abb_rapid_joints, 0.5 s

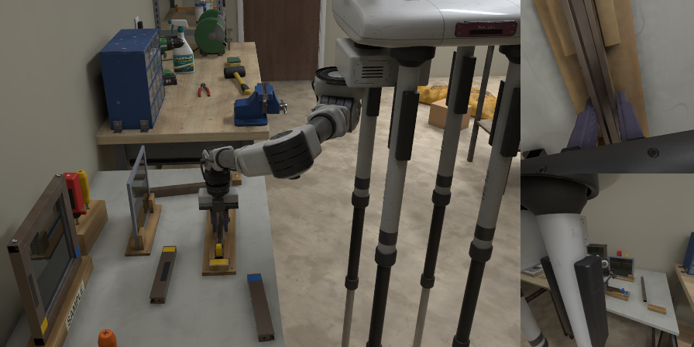R joints -68 96 114 132 102 68 24, 575 29 33, 0 -1 -100, -100 0 0, 22. Torso joints 670. Base. Camera 507 1308 852, -4 -89 -45, -100 5 -1
MoveAbsJ [-67.6,96.2,113.6,132.4,101.5,68.1,24.3], vmax, fine, tool0;
g_MoveTo 21.6;
Set_torso [670.0];
Set_base [0.0,0.0,0.0];

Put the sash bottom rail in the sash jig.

MoveAbsJ [-67.4,95.0,114.0,132.1,103.0,68.7,23.9], vmax, fine, tool0;
g_MoveTo 51.7;
Set_torso [671.0];
Set_base [-0.2,0.1,0.0];
